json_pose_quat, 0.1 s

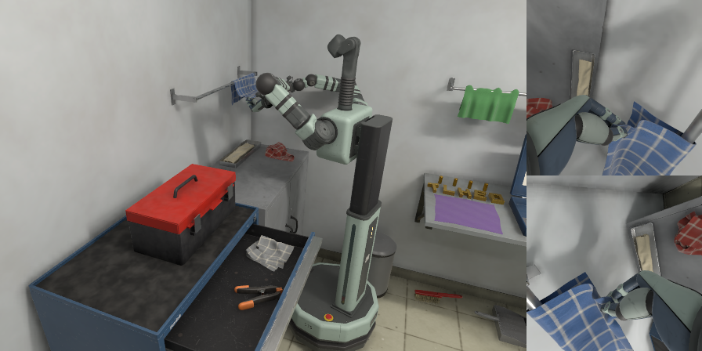R 631 -161 1274, 74 60 29, 30 10 -95, 0, tips 13 32 106, 18 41 105, 3 38 106, -11 39 102. L 569 60 1270, 93 -22 29, -32 -10 94, 0, tips 13 -32 105, 18 -42 106, 2 -38 106, -10 -38 102. Base. Camera -606 1492 1734, 54 -72 -44, -80 -60 2
{"right": {"position": [0.631, -0.161, 1.274], "rotation": [0.706, -0.550, 0.224, -0.386], "gripper": 0.000, "thumb": [0.013, 0.032, 0.106], "index": [0.018, 0.041, 0.105], "middle": [0.003, 0.038, 0.106], "ring": [-0.011, 0.039, 0.102]}, "left": {"position": [0.569, 0.060, 1.270], "rotation": [0.586, 0.497, 0.328, 0.549], "gripper": 0.000, "thumb": [0.013, -0.032, 0.105], "index": [0.018, -0.042, 0.106], "middle": [0.002, -0.038, 0.106], "ring": [-0.010, -0.038, 0.102]}, "base": [0.000, 0.000, 0.000]}

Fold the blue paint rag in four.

{"right": {"position": [0.615, -0.164, 1.296], "rotation": [0.685, -0.573, 0.255, -0.371], "thumb": [0.014, 0.047, 0.100], "index": [0.017, 0.033, 0.102], "middle": [0.004, 0.034, 0.103]}, "left": {"position": [0.557, 0.058, 1.291], "rotation": [0.582, 0.516, 0.357, 0.517], "thumb": [0.014, -0.046, 0.101], "index": [0.017, -0.034, 0.102], "middle": [0.003, -0.034, 0.104]}}
